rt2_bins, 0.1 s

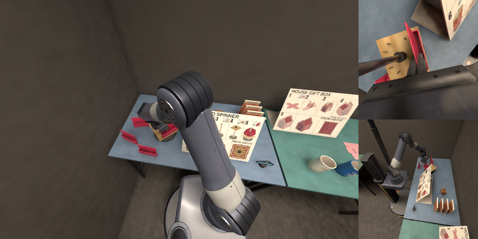R 408 315 139, 26 -26 -93, -71 -70 0, 2. Base. Head 10 53. Camera 14 167 772, 60 10 -80, 17 -99 0

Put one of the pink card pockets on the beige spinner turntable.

0 128 128 127 128 128 128 254 128 128 128 128 128
